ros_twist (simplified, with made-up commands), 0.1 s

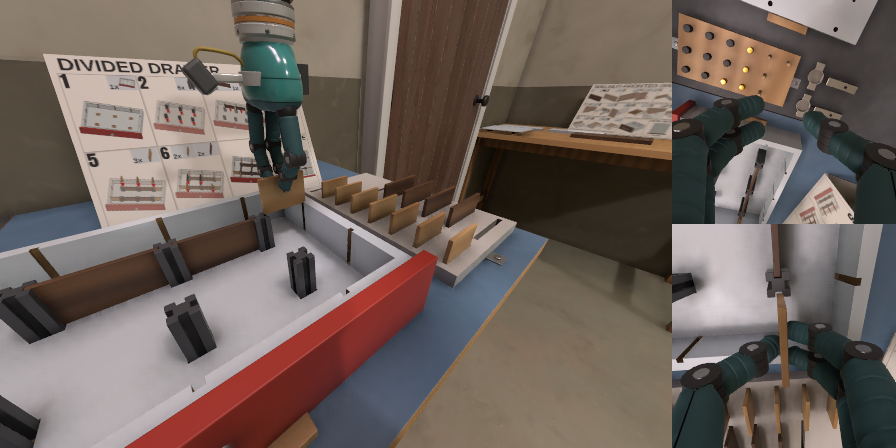R 483 -131 88, 5 0 -100, 99 16 5, 0, tips 0 -9 144, 12 8 146, -12 8 146. L 393 366 234, 0 -1 -100, 91 41 0, 31, tips 0 25 145, 12 -23 147, -12 -23 147. Base. Head -30 30. Camera 186 -46 189, 75 -44 -50, -50 -86 0

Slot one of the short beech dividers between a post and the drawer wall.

right_twist: {linear: {x: 0.001, y: 0.000, z: -0.016}, angular: {x: 0.00, y: 0.00, z: 0.00}}
right_gripper: {position: 0.000}
right_thumb: {thumb_x: 0.000, thumb_y: 0.000, thumb_z: 0.000}
right_index: {index_x: 0.000, index_y: 0.000, index_z: 0.000}
right_middle: {middle_x: 0.000, middle_y: 0.000, middle_z: 0.000}
left_twist: {linear: {x: 0.000, y: 0.000, z: 0.000}, angular: {x: 0.00, y: 0.00, z: 0.00}}
left_gripper: {position: 0.031}
left_thumb: {thumb_x: 0.000, thumb_y: 0.000, thumb_z: 0.000}
left_index: {index_x: 0.000, index_y: 0.000, index_z: 0.000}
left_middle: {middle_x: 0.000, middle_y: 0.000, middle_z: 0.000}
cmd_vel: {linear: {x: 0.000, y: 0.000}, angular: {z: 0.00}}
head: {pan: 0.00, tilt: 0.00}
